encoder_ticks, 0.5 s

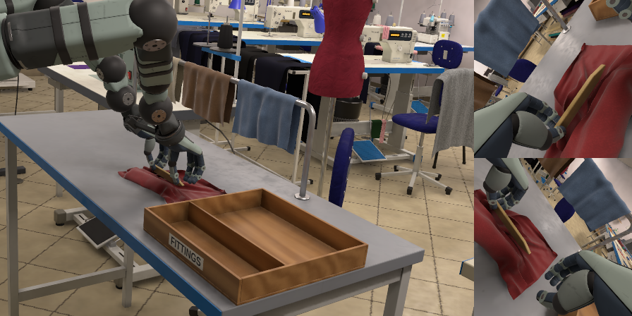R joints 111 30 47 106 37 24 -28, 544 -148 886, 0 1 -100, 99 13 0, 18, tips 12 24 104, 17 55 105, 3 55 105, -11 55 102. L joints 106 2 43 85 37 16 -11, 578 29 854, -1 0 -100, -100 9 1, 3, tips 13 -34 103, 17 -50 105, 4 -49 104, -11 -47 102. Torso joints 749. Base. Camera -175 -1245 1354, 59 75 -30, 80 -60 9
3306,2394,2579,3251,2473,2324,1725,18,12,24,104,17,55,105,3,55,105,-11,55,102,3248,2075,2538,3012,2474,2235,1918,3,13,-34,103,17,-50,105,4,-49,104,-11,-47,102,749,0,0,2048

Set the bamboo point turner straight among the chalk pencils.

3306,2394,2579,3250,2473,2324,1725,19,12,24,104,17,55,105,3,55,105,-11,55,102,3246,2081,2529,2989,2457,2221,1898,0,15,-50,96,17,-40,101,4,-45,102,-11,-45,101,749,0,0,2048
